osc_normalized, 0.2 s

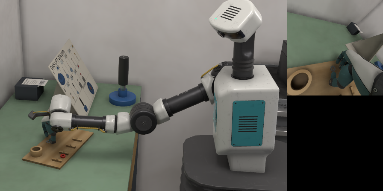R 703 -242 816, 0 1 -100, 55 -83 -1, 19, tips 17 23 107, 17 71 107, 6 43 75, -10 40 66, -22 39 59. Base. Camera 282 1217 1692, 3 -91 -41, -100 -6 5

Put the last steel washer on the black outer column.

[0.002, 0.001, -0.061, 0.000, 0.000, 0.000, 0.61, 0.000, 0.000, 0.000, 0.000, 0.000, 0.000, 0.000, 0.000, 0.000, 0.000, 0.000, 0.000, 0.000, 0.000, 0.000, 0.000, 0.000, 0.000]
